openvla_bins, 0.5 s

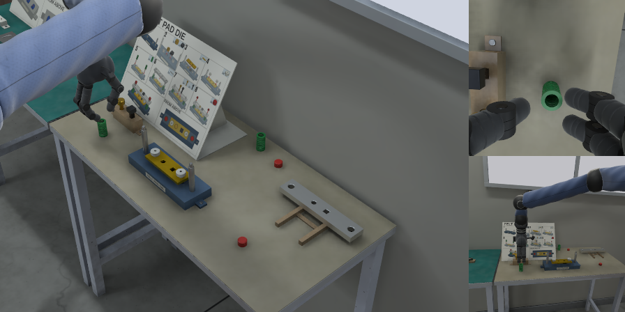R -384 -135 1968, 1 78 63, -76 41 -51, 33, tips 0 -29 176, 15 27 178, -15 28 178. Base. Camera 1221, 0 -78 -63

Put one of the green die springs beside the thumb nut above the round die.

126 146 142 128 126 127 45 128 130 128 128 126 128 128 127 128 128 128 128
